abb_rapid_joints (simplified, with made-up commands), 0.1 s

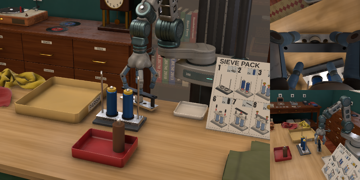R joints 60 -60 9 130 0 41 -35, 436 -142 102, 0 0 -100, 82 57 0, 95, tips 0 -57 157, 57 0 157, 0 57 157, -57 0 158. Torso joints 588. Base. Camera 1859 668 777, -79 -46 -39, -51 86 1
MoveAbsJ [59.6,-59.6,8.7,129.8,-0.1,41.5,-35.0], v10, fine, tool0;
g_MoveTo 94.9;
Set_thumb [0.0,-57.3,157.5];
Set_index [56.7,0.0,157.1];
Set_middle [0.0,56.7,157.5];
Set_ring [-56.7,0.0,157.7];
Set_torso [588.3];
Set_base [0.0,0.0,0.0];

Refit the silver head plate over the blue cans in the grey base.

MoveAbsJ [59.1,-59.0,14.2,131.1,0.0,34.6,-35.2], v300, fine, tool0;
g_MoveTo 95.0;
Set_index [57.0,0.0,156.7];
Set_middle [0.0,57.6,157.0];
Set_ring [-57.5,0.0,157.0];
